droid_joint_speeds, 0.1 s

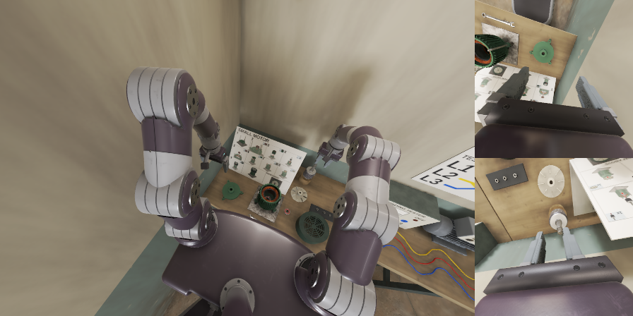R joints 2 60 7 62 0 51 5, 592 -209 241, 0 1 -100, 14 99 1, 36. L joints 16 4 25 125 0 27 -16, 321 261 332, 0 0 -100, 0 100 0, 94. Torso joints 897. Base. Camera 10 27 942, 52 22 -83, 38 -92 0

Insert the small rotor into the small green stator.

[0.00, 0.08, 0.00, -0.06, 0.00, -0.02, 0.00, 0.62, 0.00, 0.00, 0.00, 0.00, 0.00, 0.00, 0.00, 0.00, 0.000, 0.000, 0.000, 0.00]
